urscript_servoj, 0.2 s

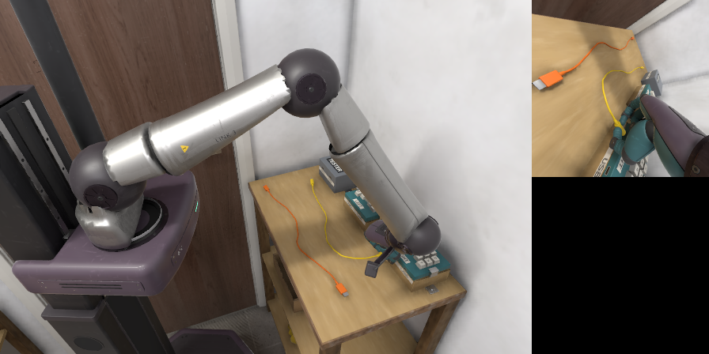R joints -11 70 -13 76 -113 -60 5, 585 149 841, 34 18 -92, -55 83 -4, 0, tips 22 36 107, 19 56 107, 7 45 63, -10 43 56, -22 42 51. Torso joints 788. Base. Camera 370 -412 1508, -10 80 -60, 100 7 -7
servoj([-0.1923, 1.2197, -0.2274, 1.3241, -1.9701, -1.0392, 0.0927])
rq_move(254)
set_thumb([0.022, 0.036, 0.107])
set_index([0.019, 0.056, 0.107])
set_middle([0.007, 0.045, 0.063])
set_ring([-0.010, 0.043, 0.056])
set_little([-0.022, 0.042, 0.051])
set_torso([0.788])
set_base([0.000, 0.000, 0.0000])

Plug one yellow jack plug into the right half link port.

servoj([-0.1790, 1.2431, -0.2218, 1.2717, -1.9728, -1.0730, 0.1031])
rq_move(255)
set_thumb([0.020, 0.056, 0.093])
set_index([0.023, 0.037, 0.094])
set_middle([0.007, 0.045, 0.062])
set_ring([-0.010, 0.043, 0.057])
